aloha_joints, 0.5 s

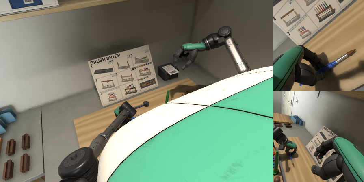R joints 51 44 -6 62 93 -92 -40, 554 -360 331, 0 47 -88, 71 63 33, 23, tips 15 28 124, 24 65 126, 7 66 126, -10 40 66, -21 39 59. L joints 62 -5 -83 42 29 -53 63, 602 -69 36, 0 1 -100, -100 2 0, 8, tips 14 -33 125, 24 -56 126, 7 -56 125, -10 -41 57, -21 -41 52. Torso joints 362. Base. Camera 41 96 763, 69 -30 -66, -43 -90 -5
[1.090, -0.086, -1.449, 0.738, 0.508, -0.931, 1.100, 0.08, 0.014, -0.033, 0.125, 0.024, -0.056, 0.126, 0.007, -0.056, 0.125, -0.010, -0.041, 0.057, -0.021, -0.041, 0.052, 0.896, 0.767, -0.107, 1.083, 1.615, -1.600, -0.702, 0.24, 0.015, 0.028, 0.124, 0.024, 0.065, 0.126, 0.007, 0.066, 0.126, -0.010, 0.040, 0.066, -0.021, 0.039, 0.059, 0.362, 0.000, 0.000, 0.000]

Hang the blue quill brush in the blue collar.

[1.177, -0.041, -1.456, 0.891, 0.549, -1.063, 0.901, 0.00, 0.017, -0.051, 0.119, 0.022, -0.048, 0.123, 0.006, -0.049, 0.122, -0.010, -0.042, 0.057, -0.022, -0.042, 0.051, 0.896, 0.767, -0.107, 1.082, 1.615, -1.600, -0.703, 0.24, 0.015, 0.027, 0.124, 0.024, 0.065, 0.126, 0.007, 0.066, 0.126, -0.010, 0.041, 0.065, -0.021, 0.038, 0.059, 0.362, 0.000, 0.000, 0.000]
